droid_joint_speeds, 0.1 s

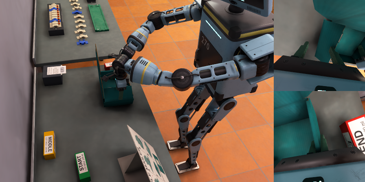R joints 68 35 -86 78 43 -53 58, 583 -235 823, 49 0 -87, -1 -100 -1, 9. L joints 77 -5 -59 40 50 -91 39, 583 25 934, 3 -1 -100, 1 -100 1, 70. Torso joints 514. Base. Camera 753 934 1876, -20 -68 -71, -97 23 6

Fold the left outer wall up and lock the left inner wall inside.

[0.00, 0.00, 0.00, -0.01, 0.01, 0.01, -0.01, 1.00, -0.06, -0.10, -0.37, -0.09, 0.13, 0.53, 0.18, 0.36, 0.000, 0.000, 0.000, 0.00]
